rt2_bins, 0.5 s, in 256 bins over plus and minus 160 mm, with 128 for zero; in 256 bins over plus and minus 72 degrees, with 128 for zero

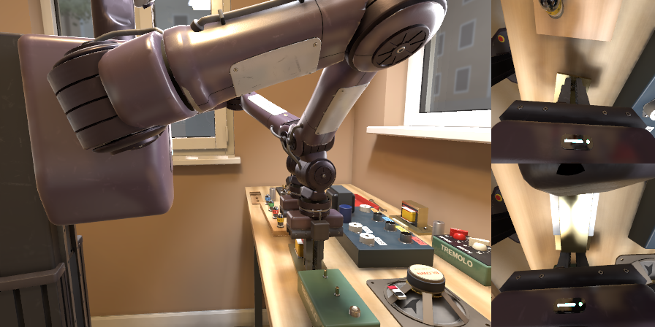R 426 -81 23, 0 -1 -100, 98 -22 0, 9. L 465 39 23, 0 0 -100, 98 -21 0, 9. Base. Camera 120 -562 338, 30 94 -15, 95 -31 -2

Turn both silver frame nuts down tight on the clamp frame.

0 126 129 128 128 128 70 255 130 126 128 128 128 70 255 128 128 128
